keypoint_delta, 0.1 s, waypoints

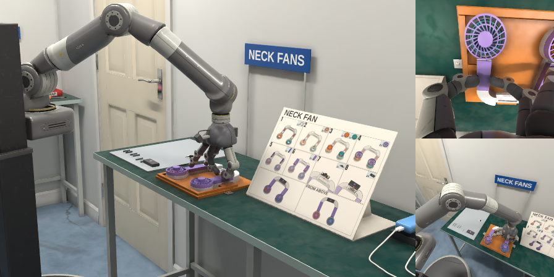R 44 537 1675, 0 100 0, -58 0 82, 19, tips 0 -22 158, 30 124 157, 0 19 160, -30 122 160. Camera 1378, 0 24 97, 100 -1 0

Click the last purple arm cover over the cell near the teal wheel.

R500500499496500508505500496t500503500i500499500m500495500r500502498
